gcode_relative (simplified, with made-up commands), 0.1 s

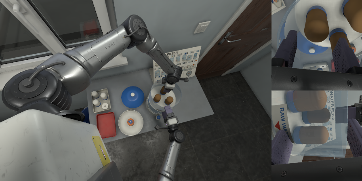R 444 84 1033, 27 95 -17, 5 17 98, 94. L 535 221 1069, 0 0 -100, -61 -79 0, 62. Base. Head 60 69. Camera 188 48 1820, 18 31 -93, 87 -50 0

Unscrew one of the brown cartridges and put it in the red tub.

G4 P0
